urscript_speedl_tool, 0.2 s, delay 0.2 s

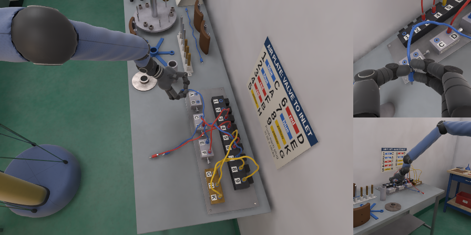R 32 922 640, 67 74 -3, -40 33 -86, 1, tips 0 -15 159, 15 5 161, -15 13 161. Base. Camera 1041, -1 88 47, 100 1 0

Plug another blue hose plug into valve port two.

speedl(in_tool([0.125, -0.037, 0.141, -0.01, 0.74, -0.24]), a=5)
rq_move(255)
set_thumb([0.000, 0.000, 0.000])
set_index([0.000, 0.000, 0.000])
set_middle([0.000, 0.000, 0.000])
set_base([0.000, 0.000, 0.00])
